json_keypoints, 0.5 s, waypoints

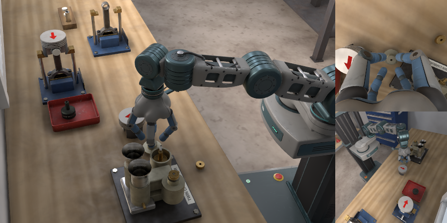R 583 124 58, 0 0 -100, 23 97 0, 40, tips 0 -30 157, 30 0 157, 0 29 158, -29 0 157. Camera 713 950 875, -16 -74 -65, -98 18 3
{"arm": {"points": [582.7, 124.2, 178.0, 576.4, 95.2, 58.0, 589.9, 153.5, 58.1], "thumb": [0.0, -29.7, 157.3], "index": [29.7, 0.0, 157.3], "middle": [0.0, 29.0, 157.6], "ring": [-29.2, 0.0, 157.1]}}

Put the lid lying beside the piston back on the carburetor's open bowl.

{"arm": {"points": [583.7, 125.6, 151.0, 577.5, 96.3, 31.0, 591.1, 155.0, 31.1], "thumb": [0.0, -30.6, 156.6], "index": [30.4, 0.0, 157.3], "middle": [0.0, 30.0, 156.7], "ring": [-29.3, 0.0, 157.8]}}
